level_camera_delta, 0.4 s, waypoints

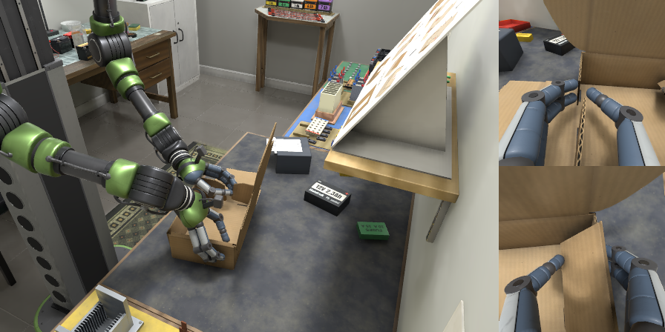R -53 644 599, 52 83 -21, -25 -9 -96, 49, tips 0 -35 145, 12 32 147, -12 31 146. L -41 633 809, 91 36 -22, -24 1 -97, 12, tips 0 15 145, 12 -14 146, -12 -14 147. Base. Camera 691, 1 57 82, 100 -3 0

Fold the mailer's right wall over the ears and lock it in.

R501501500500500500498t500501500i500498500m500499500 L513508500498499498491t500495500i500504500m500505500 B500500500
